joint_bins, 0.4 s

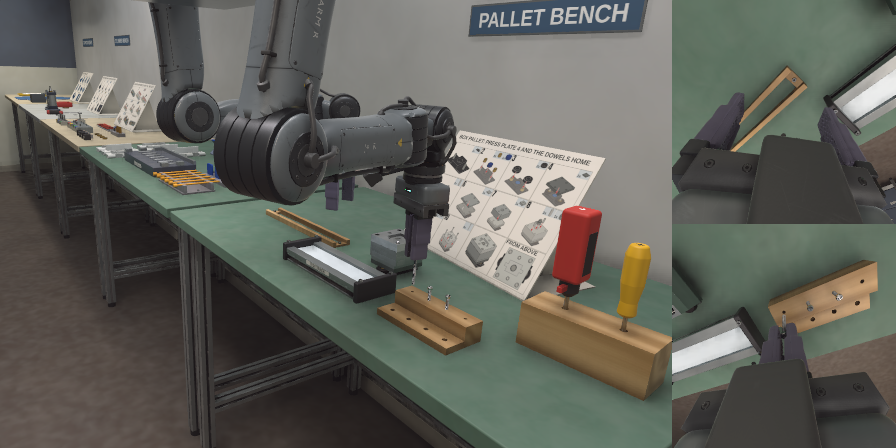R joints -19 6 -18 116 1 -95 30, 299 -158 112, 0 0 -100, -21 -98 0, 8. L joints -4 -5 4 100 -36 -97 -26, 400 202 108, 0 0 -100, -84 -55 0, 92. Torso joints 624. Base. Camera -308 -756 408, 56 77 -29, 81 -58 4

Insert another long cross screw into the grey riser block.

131 128 126 127 128 126 129 0 128 128 128 128 128 128 128 249 128 128 128 128
